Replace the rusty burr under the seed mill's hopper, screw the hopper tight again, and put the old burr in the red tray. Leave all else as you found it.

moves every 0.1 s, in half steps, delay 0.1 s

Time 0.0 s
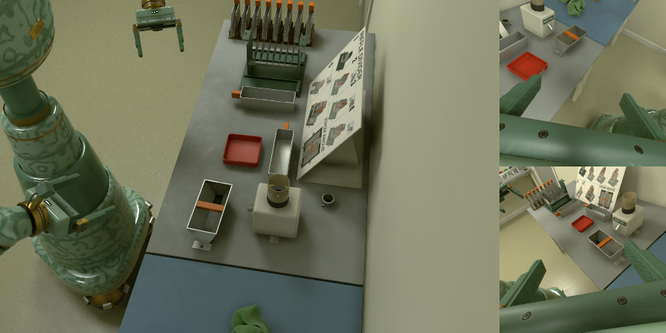C552 R409722408558544569574506433110e314675395 L426742546517550415402497479110e352690610

hold
B501500500
B504499500
B509498501
B514497501
B518496501
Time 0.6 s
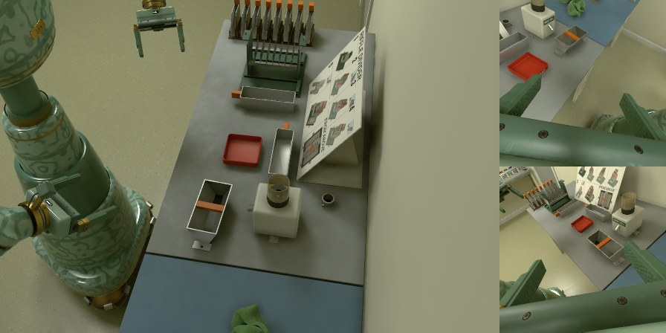C552 R411722408558544569574506433110e315675395 L428742546517550415402498479110e353690610

B522494501
B525493502
B529493502
B531493502
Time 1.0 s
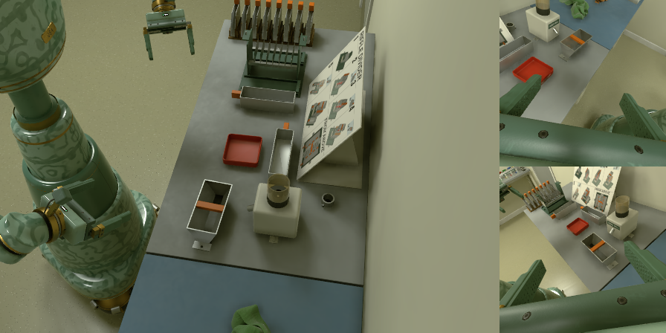C552 R419722404558544569575506434110e324675391 L436742542518550415402498478110e361690606

B533492503
B535492503
B536492503
B537491502
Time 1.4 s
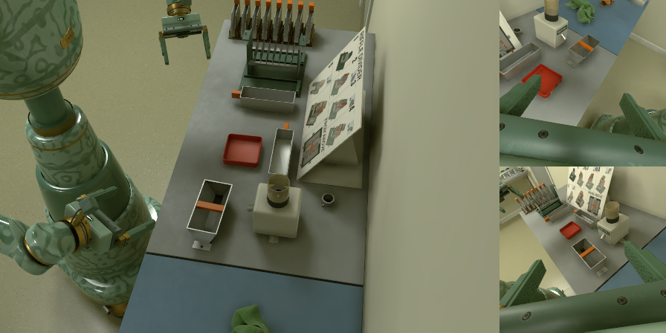C552 R433722399557544569575506434110e337675385 L448742537518550415403497478110e373690600

B536491502
B535492502
B534492503
B532492503
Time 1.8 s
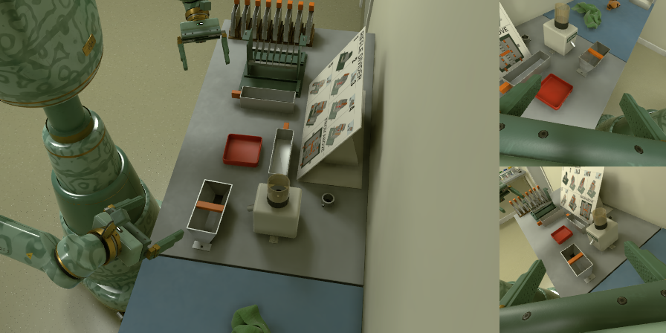C552 R448723393557544570575506435110e352675378 L462742531519550415403497477110e386690594

B529493502
B526494502
B523495502
B519496501
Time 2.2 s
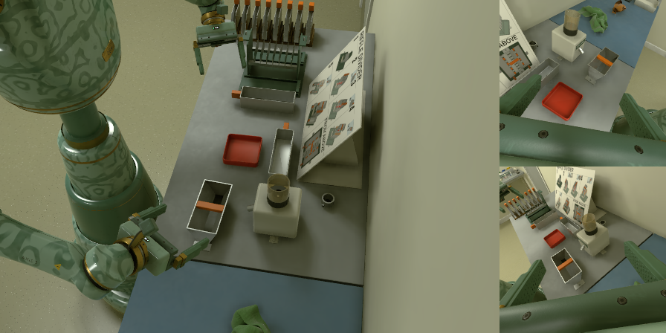C552 R460723388556544570576506435110e365675373 L474742526519550416403497476110e397690589

B514496501
B510497501
B506499500
hold
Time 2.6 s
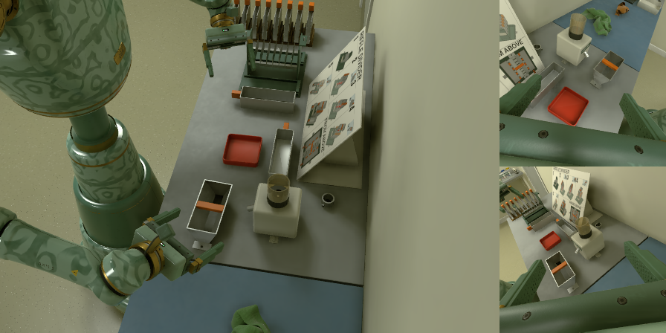C552 R467722386556544570576506436110e371675370 L480742524520550416403497476110e403690586

hold
hold
hold
hold
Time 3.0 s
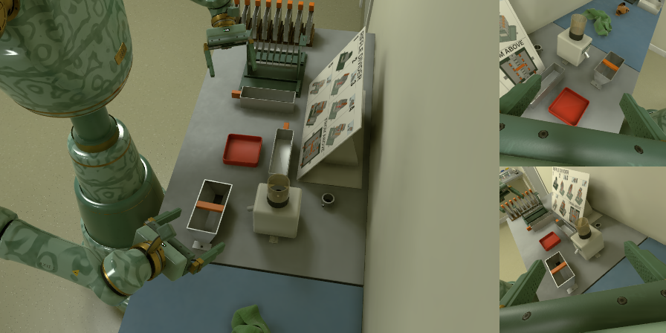C552 R467722386556544570576506435110e371675370 L480742524520550416403497476110e403690586

hold
hold
hold
Re500490492
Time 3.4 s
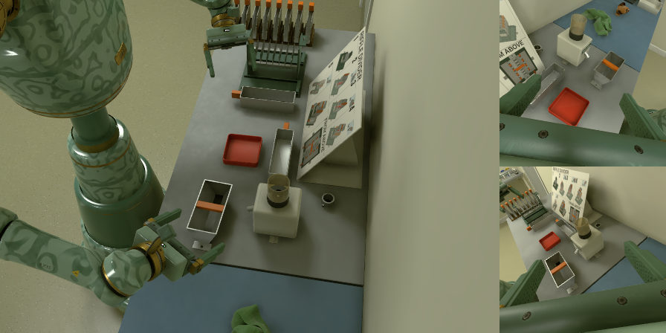C552 R467722386556544570576506435110e371675370 L480742524520550416403497476110e403690586

Re502472477
Re505458466
R500498497e509454464
Re512456467
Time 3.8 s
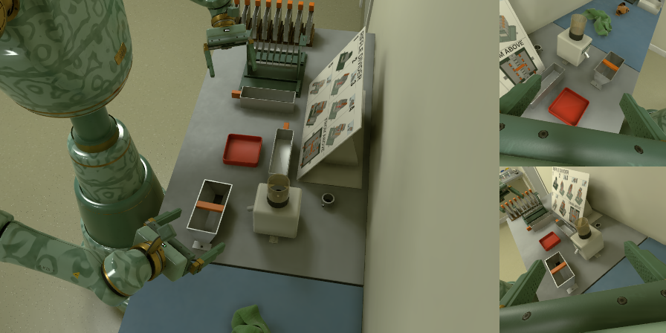C552 R467722386556544570576506435110e372670366 L480742524520550416403498476110e404690586

Re513456471
R499500499e515458476
Re518462478
Re518464481
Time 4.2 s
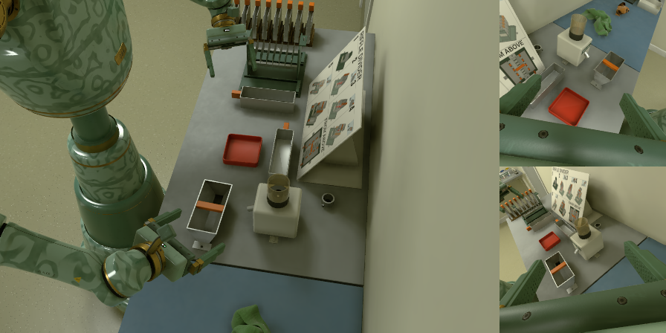C552 R467722386556544570576506436110e375661360 L480742524520550416403497476110e404690586

R499498499e517466483
R499498499e517468485
R499500499500502500500e518470487
Re518472490
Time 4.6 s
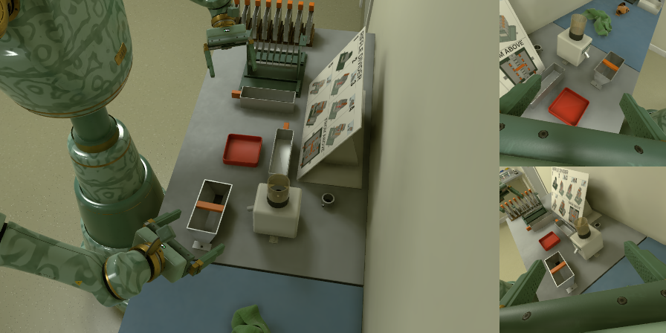C552 R467722386556544571576506436110e379654356 L480742524520550416403497476110e403690586

Re520474491
Re521476492
Re520478494
R499500499e518478495
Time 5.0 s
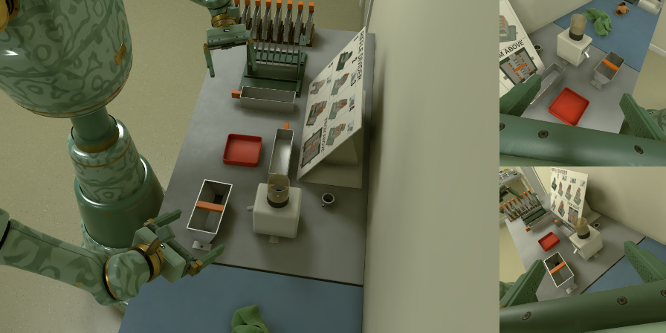C552 R467722386556543570576506435110e383649354 L480742524520550416403498476110e404690586

Re518480495
Re521480495
R500500503497502500500 L501500496504506490500
R502502504496504502500 L504500487512516470500
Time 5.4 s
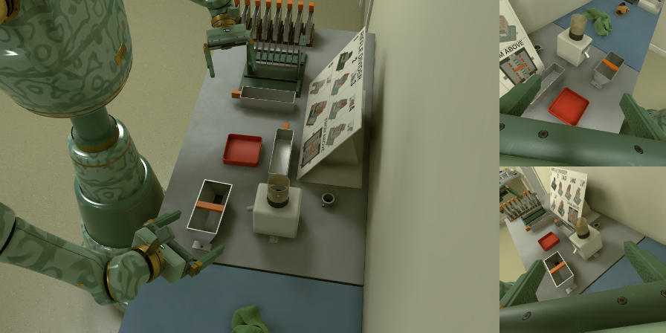C552 R467722386556544570576506435110e387645353 L480742524520550416403497476110e404690586

R502504504494506503500 L508502474520528447500
R503506506494506503500 L512502464526540429500
R504506507493508504500 L516502460533550418500
R506508508493510504500 L517504459536552416500e505516463
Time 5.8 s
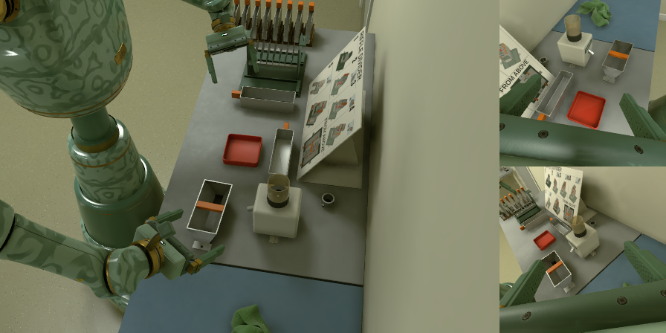C552 R467723386558547566574505432110e386643353 L481743519522554418405532496110e403692582

R506508508490512505500 L516504460536554418500e505514463
R505510510489514506500 L514504459537556420500
R506510511489514506500 L514502459539558421500
R507510513489514506500 L514502459540560423500
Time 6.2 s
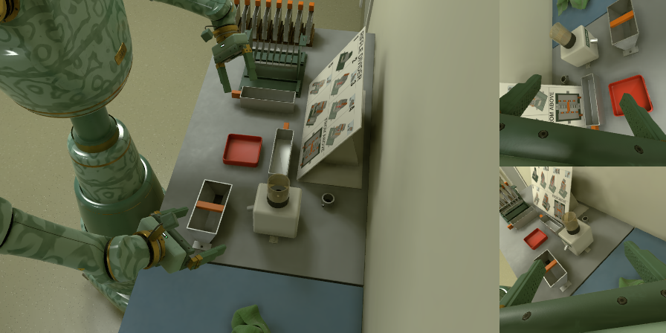C552 R469725388562553558567503426110e385642353 L485744510525560424446574541110e405695575

R507512513487516507500 L516504460540562425500
R507512513488518510500 L516502460540564428500
R506512514488516510500 L514502459542566430500e526504481
R506512514488516510500 L514502459542566430500
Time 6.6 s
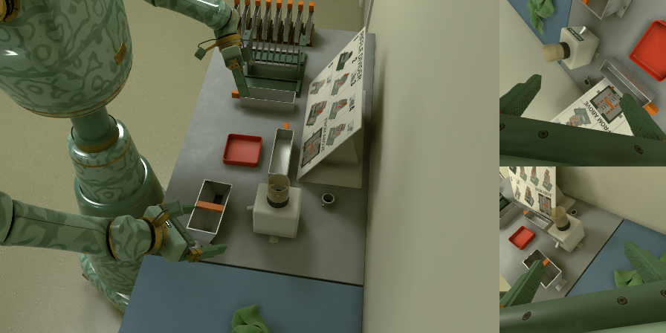C552 R470728391564561546558499419110e385642352 L488745502528567431513568572110e410696572

R506512514489516512500 L514504459542568432500
R507510513490516510500 L514502459542570435500
R507512513489516512500e518504504 L514502459544572437500
R506514514490516513500e521510506 L514502459544574439500
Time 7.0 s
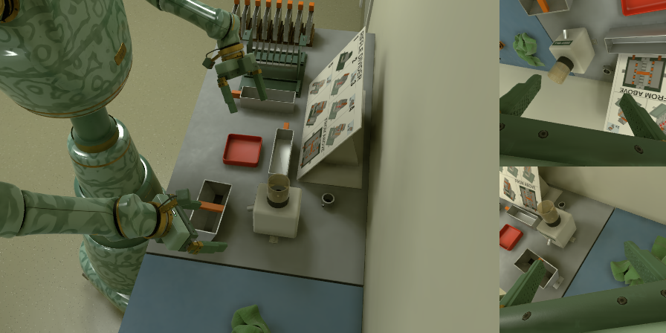C552 R472730393564569533549497413110e389641353 L491746493530572438573525564110e417696569

R505512515490516513500e524506506 L514502459545576441500
R506510514490516513500 L514502459545576444500
R505512515492516514500 L514502459544578445500
R505512515493516513500 L514502459544578448500
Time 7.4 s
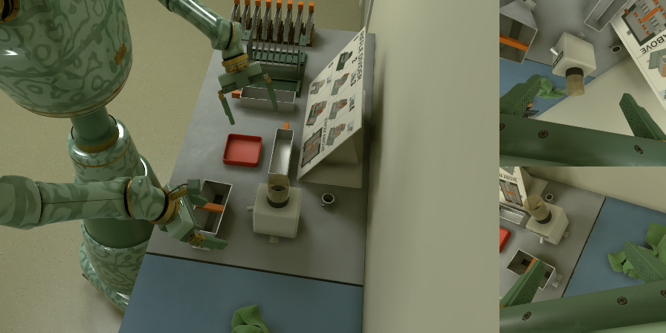C552 R473732396561577521539494408110e394643354 L494747484531578445595473515110e428693565

R505512515493516513500 L513502457544580451500
R505510515495516514500 L512502456545582452500e554478463
R505510515495516514500 L513502457544584454500e553476459
R505510513495516514500 L512502459544584456500
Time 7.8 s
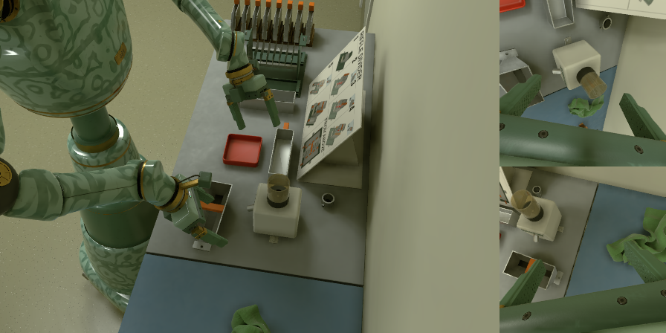C552 R474735399555583511529493404110e400645356 L497748475531583453569447452110e440688559

R505510513496514513500 L513502457544586459500
R505508513497512511500 L513502457544588462500
R503506511496510510500 L513502457543590463500
R502506510497508509500 L510500457543590466500
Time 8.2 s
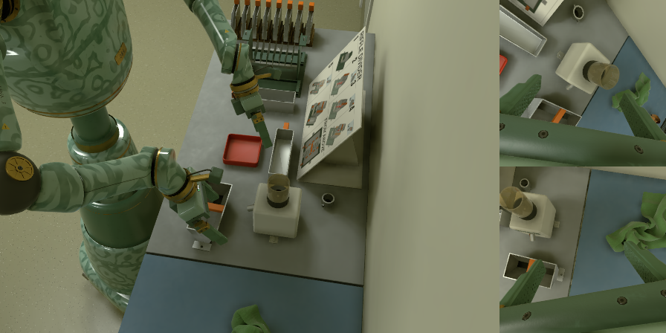C552 R475737402547588503519493402110e406646359 L500749466530587461509457410110e451681549

R500504508499508507500 L509500462539582471500
R502504507499508507500 L508500469530568477500
L505500480519546485500
R500500503500502503500 L503500491508522494500
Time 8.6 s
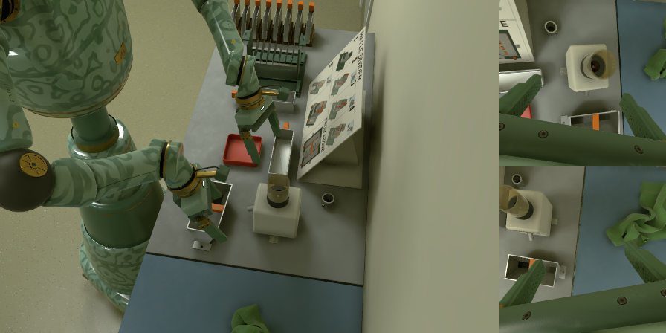C552 R476738404542591499514492401110e410647361 L502749458528590468449485415110e458674537

hold
R499500501
R499500501 L499498501
hold
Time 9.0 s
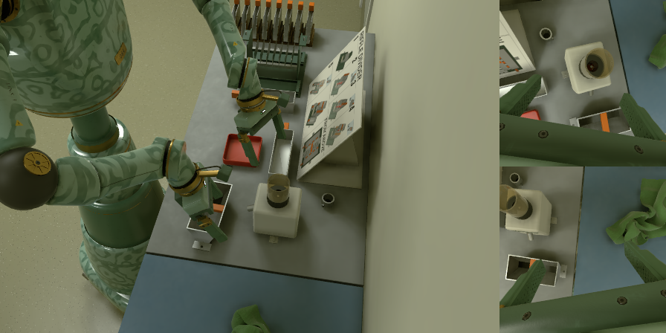C552 R476739404541591499513493401110e411647362 L503749457527591468441490420110e458673535

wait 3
Re500502497 Le500508503
hold
Re498506496 Le503512506
R500496500e497506494 L500496500e506512506
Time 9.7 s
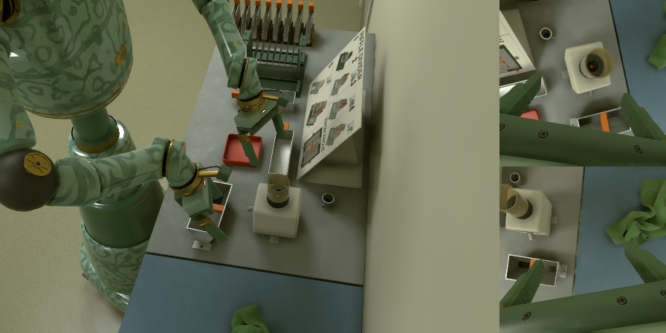C552 R476739404541591499513493401110e411648361 L503750458527591468441490420110e458674536

Re497510494 Le506514508
Re497508494 Le507514507
Re497510494 Le507516507
Re497512494 Le509516508
